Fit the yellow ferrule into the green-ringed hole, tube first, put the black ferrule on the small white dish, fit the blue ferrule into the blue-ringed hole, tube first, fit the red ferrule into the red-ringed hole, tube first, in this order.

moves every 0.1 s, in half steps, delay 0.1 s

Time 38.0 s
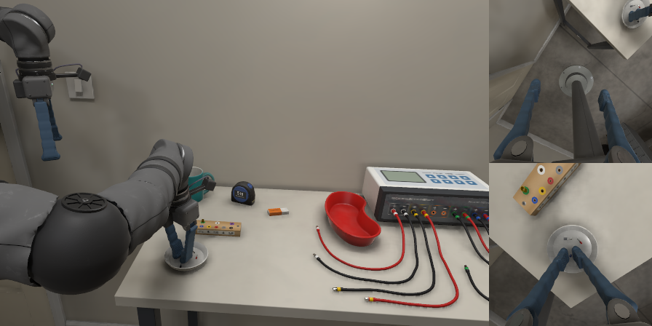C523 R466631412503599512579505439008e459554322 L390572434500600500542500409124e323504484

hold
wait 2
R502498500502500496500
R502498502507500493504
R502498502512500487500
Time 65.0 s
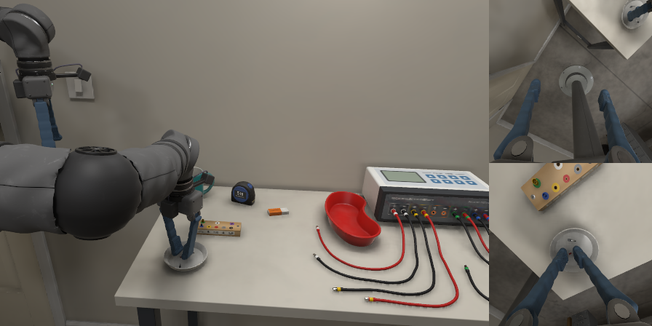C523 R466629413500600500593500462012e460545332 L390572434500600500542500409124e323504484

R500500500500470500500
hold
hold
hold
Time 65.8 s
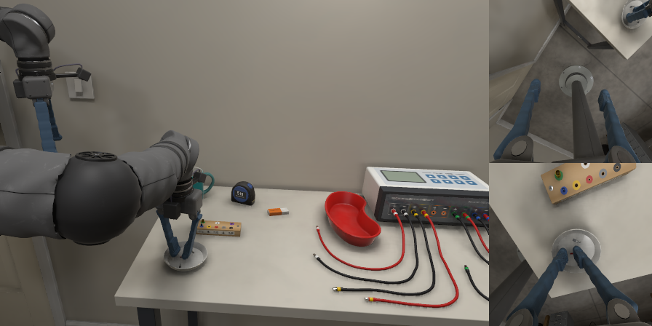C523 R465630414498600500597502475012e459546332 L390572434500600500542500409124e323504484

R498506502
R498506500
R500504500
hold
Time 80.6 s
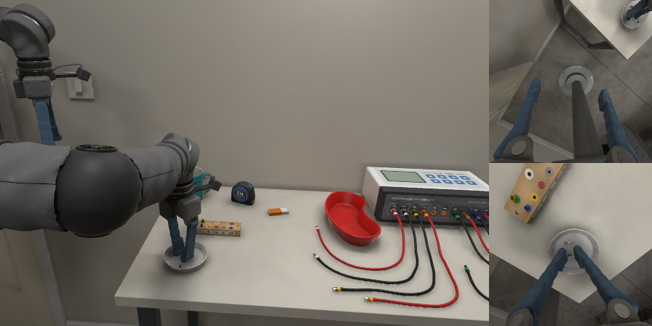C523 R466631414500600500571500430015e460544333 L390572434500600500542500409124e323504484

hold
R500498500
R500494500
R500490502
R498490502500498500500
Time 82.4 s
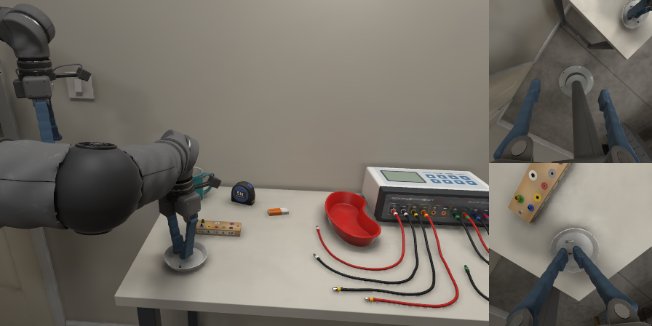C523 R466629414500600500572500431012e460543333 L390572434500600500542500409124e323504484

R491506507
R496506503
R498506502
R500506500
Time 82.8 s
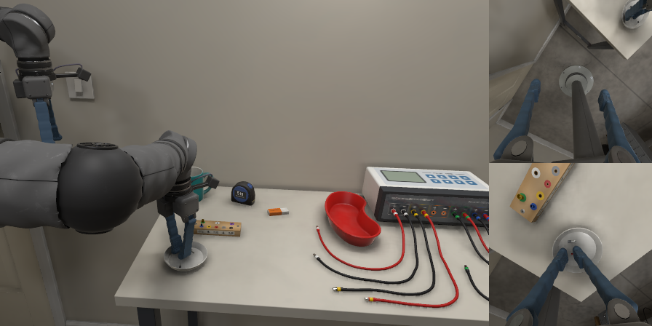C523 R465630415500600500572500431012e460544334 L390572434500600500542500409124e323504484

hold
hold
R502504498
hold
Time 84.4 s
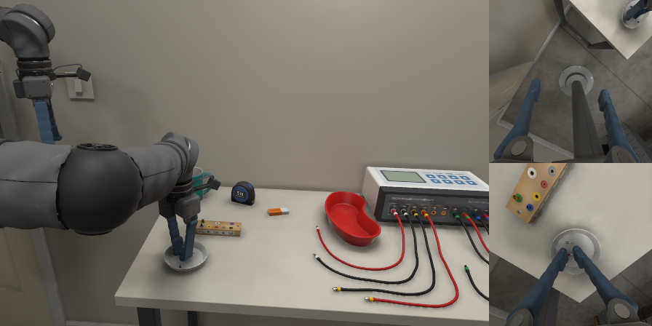C523 R466631414500600499572499431012e460544334 L390572434500600500542500409124e323504484

hold
hold
hold
hold
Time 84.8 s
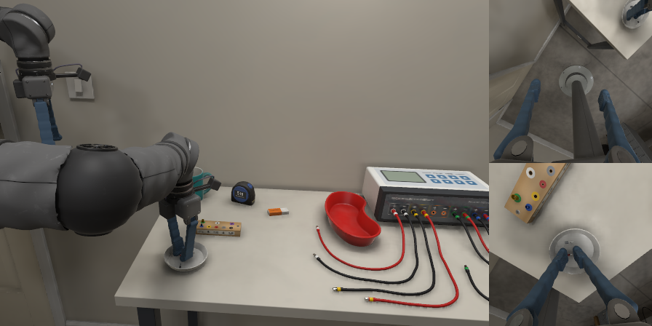C523 R466631414500600499572499431012e460544334 L390572434500600500542500409124e323504484

R500498500
R500496500
R500494500
R498492504502500500500
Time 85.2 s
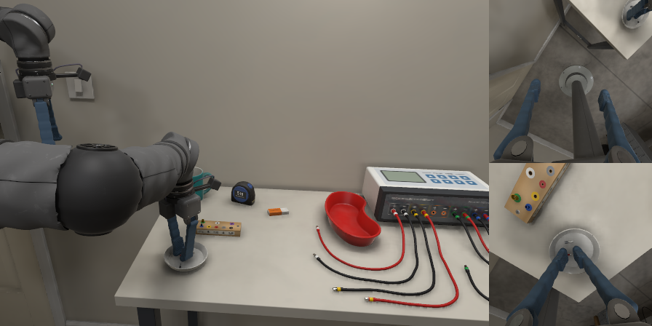C523 R466630414500600499572499431012e460544334 L390572434500600500542500409124e323504484

R495492505
hold
hold
hold
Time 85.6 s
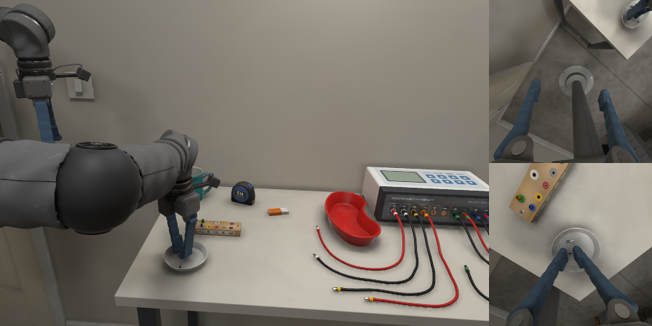C523 R466629414500600500572500431012e460543333 L390572434500600500542500409124e323504484

R500500502500500502503
R500500502500500502503
R500500500500500500503
R500500500500500500503
R500500500500500500496
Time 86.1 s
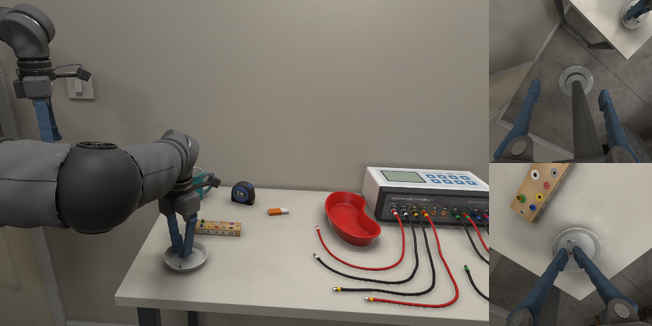C523 R466629414500600500572500431014e460543334 L390572434500600500542500409124e323504484

hold
R500500500
hold
hold
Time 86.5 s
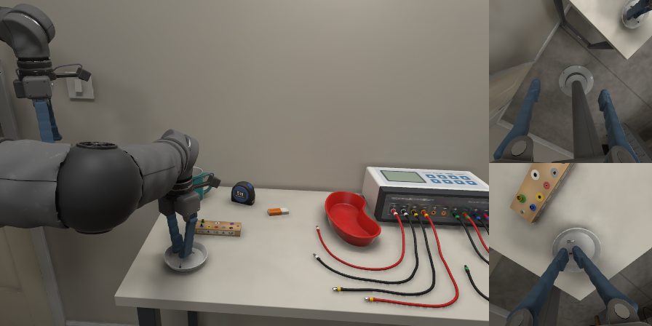C523 R466629415500600500572500431009e460543334 L390572434500600500542500409124e323504484

hold
R498502502
R498504504502502500500
R498506504
R498506502
R498506500
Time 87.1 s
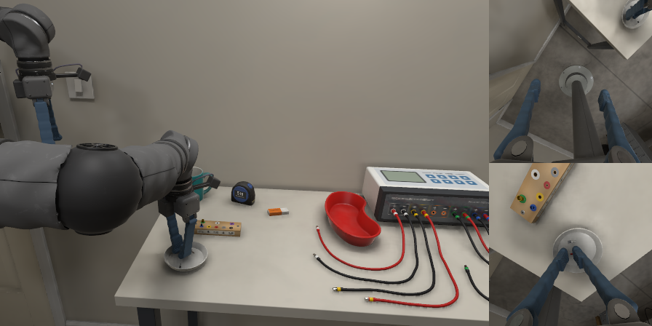C523 R465630415500600501572501430009e460544334 L390572434500600500542500409124e323504484

R500506500
hold
hold
R502502498
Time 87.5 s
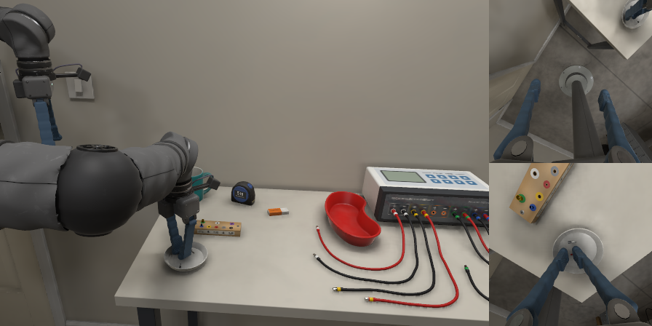C523 R465631415500600501572501430009e460544334 L390572434500600500542500409124e323504484

hold
R502502496
hold
R502502496
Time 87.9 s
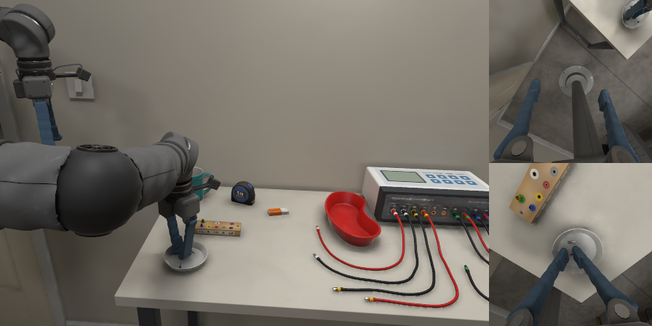C523 R465631415500600501572501430009e460544334 L390572434500600500542500409124e323504484

hold
R502502496
R502502498
R502502498
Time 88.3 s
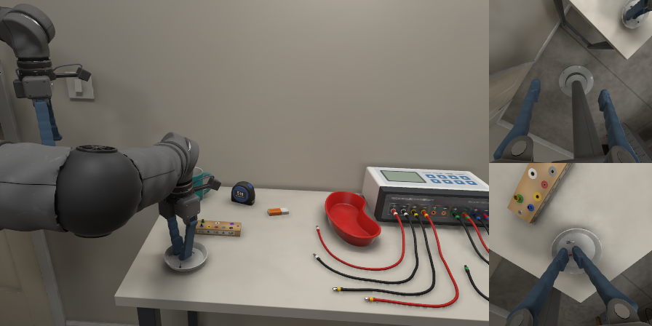C523 R466631414500600501572501430009e460544333 L390572434500600500542500409124e323504484

R502502498
R502502498
hold
hold
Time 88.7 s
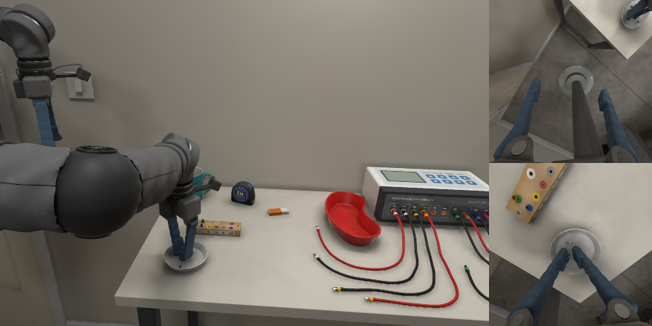C523 R466631414499600501572501430010e460544333 L390572434500600500542500409124e323504484

hold
R500498500
hold
hold
R500498500
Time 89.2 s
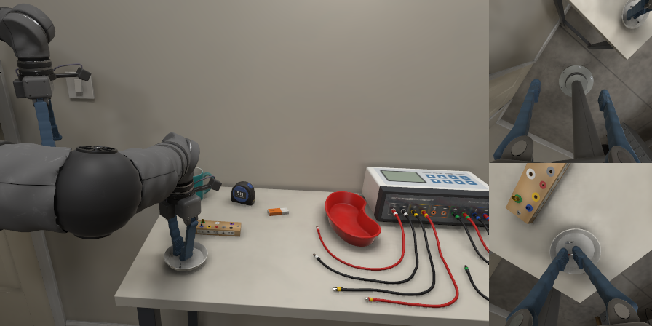C523 R466631414499600501572501430009e460544333 L390572434500600500542500409124e323504484

R500498500500500500504
hold
R500500500
hold
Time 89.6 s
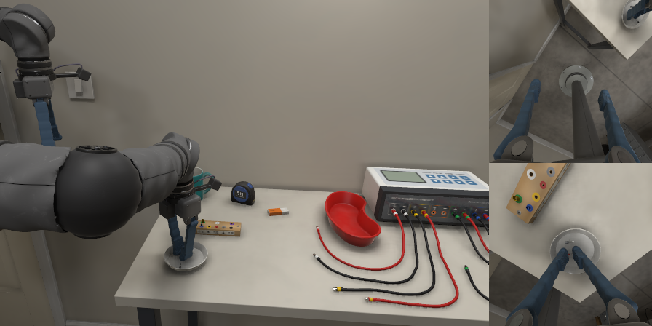C523 R466630414500600501572501430009e460544333 L390572434500600500542500409124e323504484

hold
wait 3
R500498500
R500496500
R500494502
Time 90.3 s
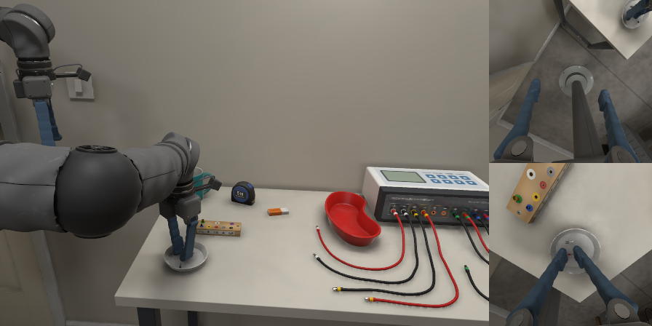C523 R466630414499600501572501430013e460544333 L390572434500600500542500409124e323504484

R498494502498500500500
hold
R498498502
hold
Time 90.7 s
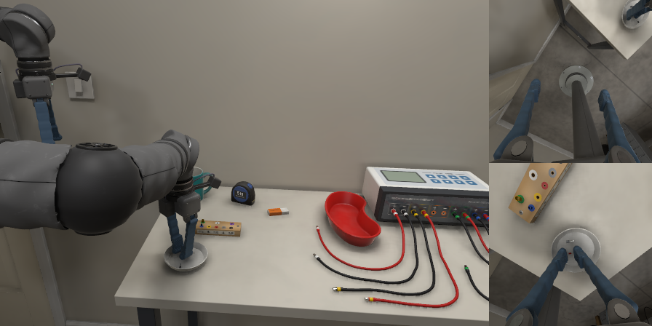C523 R466629414500600500572500430013e460544333 L390572434500600500542500409124e323504484

R500500500500500500497
hold
hold
hold
hold
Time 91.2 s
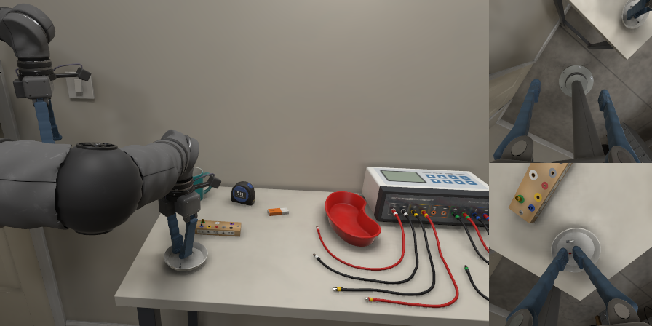C523 R466629414500600500572500430010e460544333 L390572434500600500542500409124e323504484

hold
R498502504500506500500
R495504507502510500500
R495506507502510500500
R498506504
R500506502
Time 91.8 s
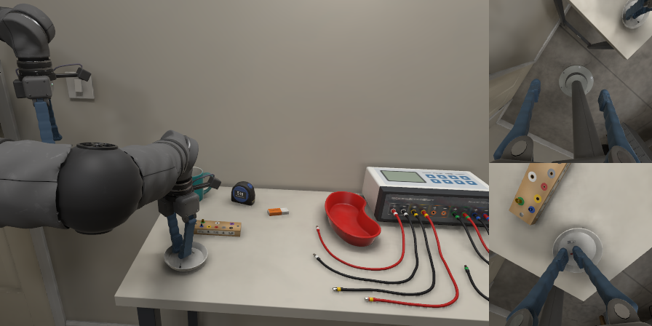C523 R465630415500600501568501427010e460544334 L390572434500600500542500409124e323504484

R500506500
hold
hold
R500504498
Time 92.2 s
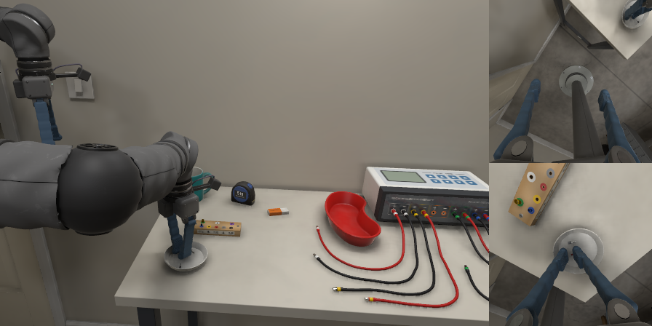C523 R465631415500600501568501426010e460544334 L390572434500600500542500409124e323504484

hold
R502504496
hold
R502504496
R502504496
hold
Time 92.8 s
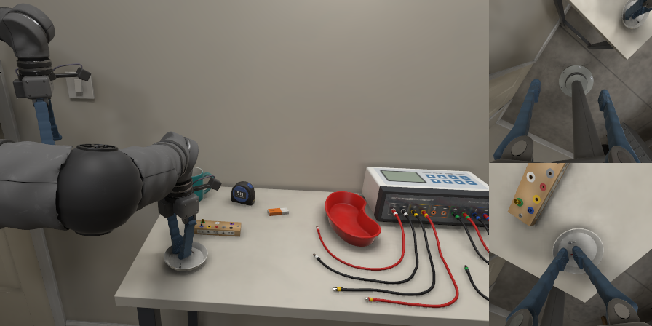C523 R465631415500600501568501426010e460544334 L390572434500600500542500409124e323504484

R502504496
hold
R502504496
hold
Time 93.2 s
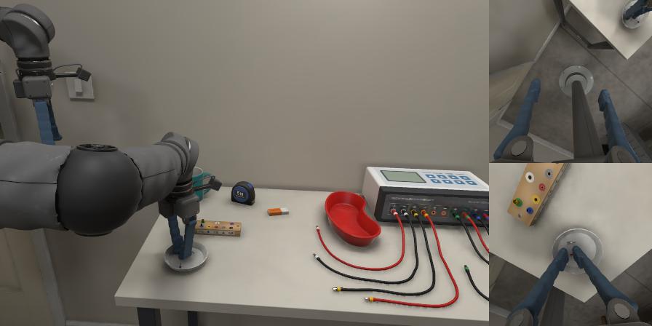C523 R466631415500600501568501426010e460544334 L390572434500600500542500409124e323504484

hold
hold
hold
hold
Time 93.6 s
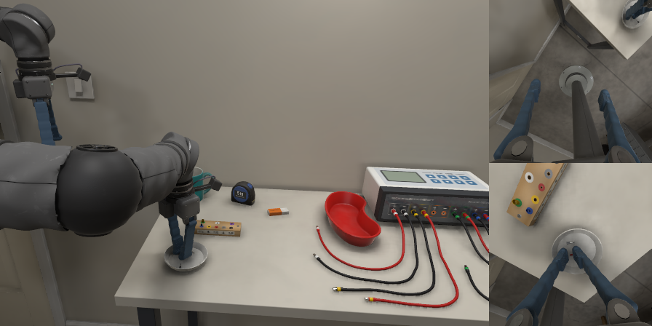C523 R466631415500600501568501426010e460544334 L390572434500600500542500409124e323504484

R502502496
hold
hold
hold
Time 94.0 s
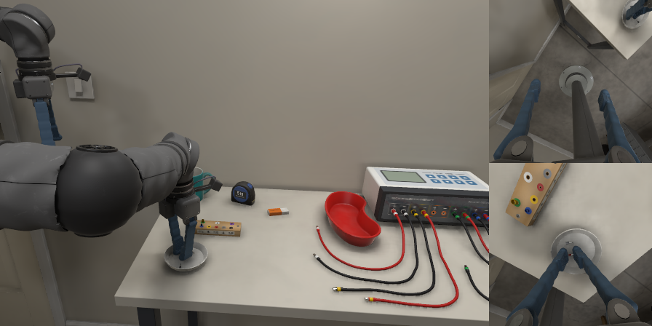C523 R466631414499600501568501426011e460544333 L390572434500600500542500409124e323504484

hold
hold
hold
hold
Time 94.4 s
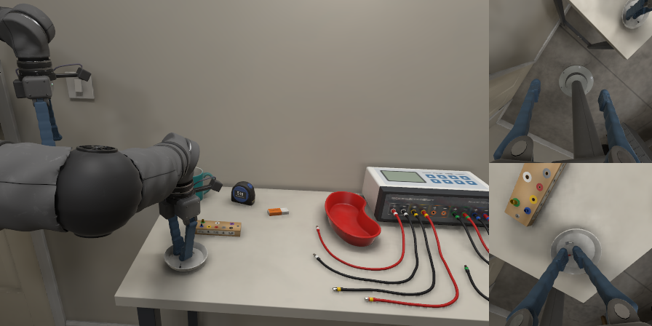C523 R466631414499600501568501426010e460544333 L390572434500600500542500409124e323504484

hold
hold
R500502500
hold
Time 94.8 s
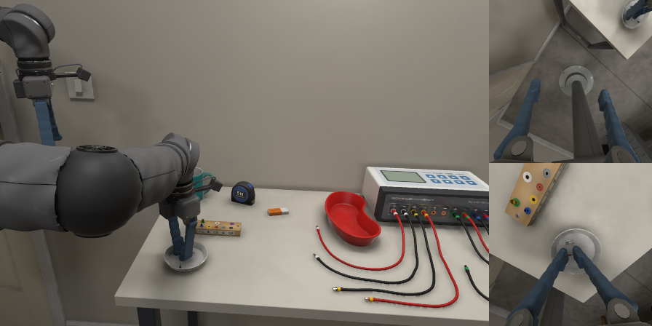C523 R466631414500600501568501426010e460544333 L390572434500600500542500409124e323504484

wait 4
R500502498
hold
hold
hold
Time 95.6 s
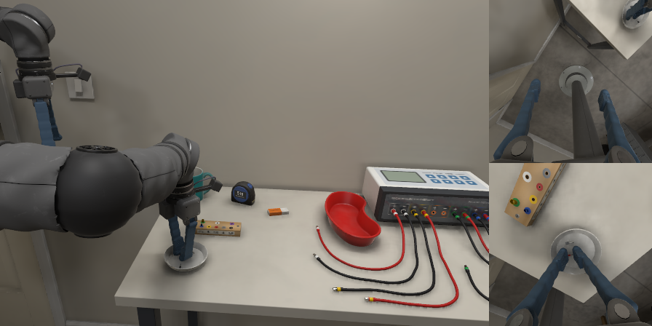C523 R466631414500600501568501426011e460544333 L390572434500600500542500409124e323504484

R500500500
R500496500
R500494500
R498494500
R498494500500500502500e502490502
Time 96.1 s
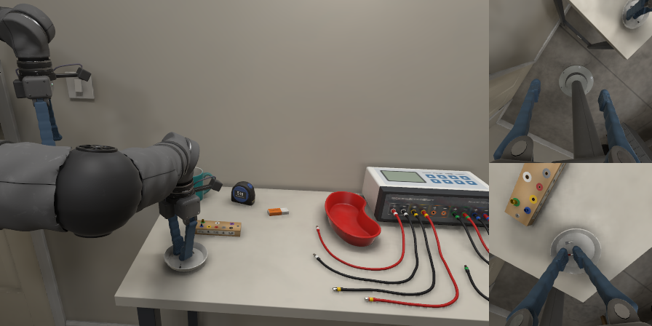C523 R466630414500600501568501426010e460544333 L390572434500600500542500409124e323504484

hold
hold
hold
hold
R500502502500506500500
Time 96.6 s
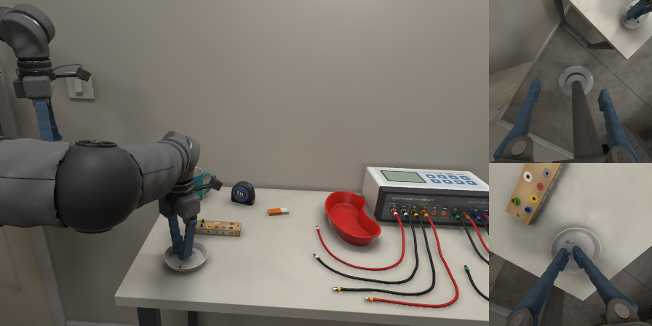C523 R466630414499600501568502426010e460543333 L390572434500600500542500409124e323504484

R500502502500510498500
R500504502500510498500
hold
hold
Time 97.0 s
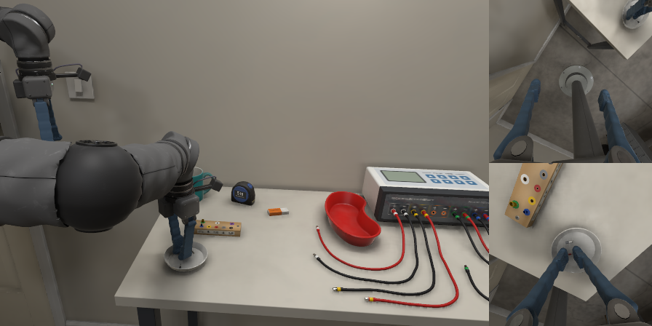C523 R466630414500600501564501423010e460543334 L390572434500600500542500409124e323504484

R500502500
hold
R500502500
hold
hold
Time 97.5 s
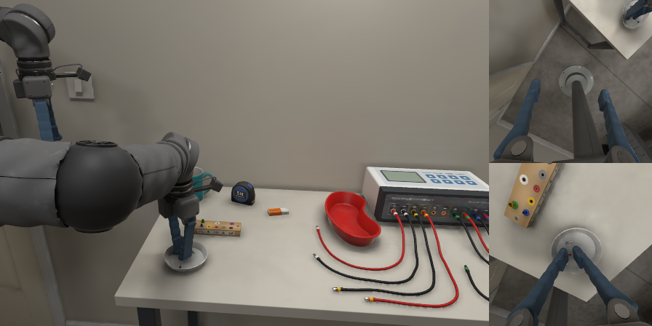C523 R466631414500600501564501423010e460543334 L390572434500600500542500409124e323504484

hold
hold
hold
hold
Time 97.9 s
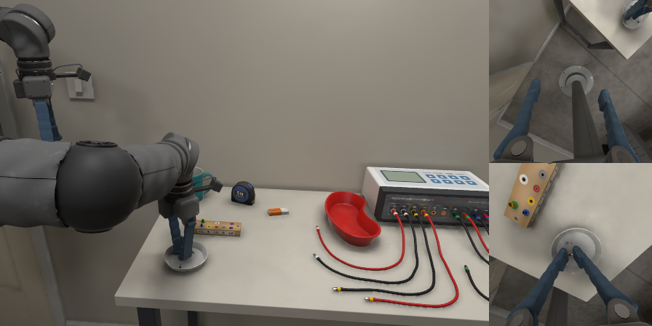C523 R466631414500600501564501423010e460543334 L390572434500600500542500409124e323504484

hold
hold
hold
R500498500
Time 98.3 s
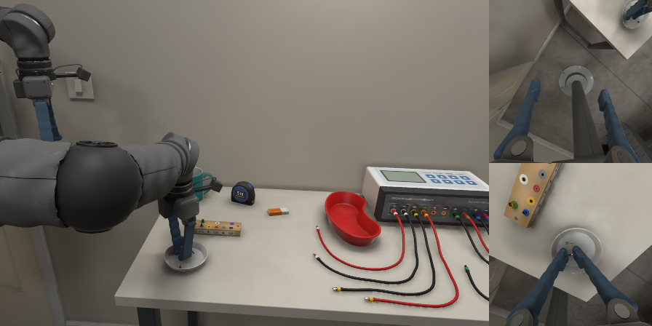C523 R466631414500600501564501423010e460543334 L390572434500600500542500409124e323504484

R500496500
R498496502
hold
R498498504
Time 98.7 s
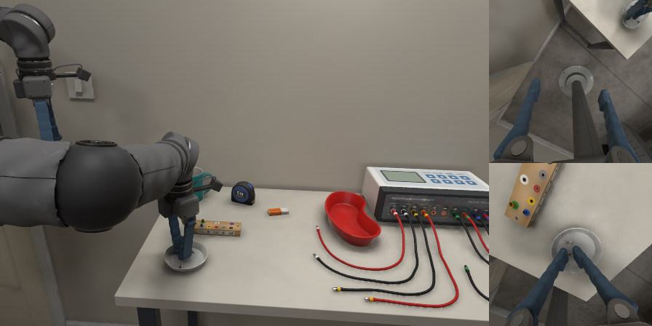C523 R465630415500600501564501423010e460543334 L390572434500600500542500409124e323504484

R498500502
R500502502
hold
R500504500
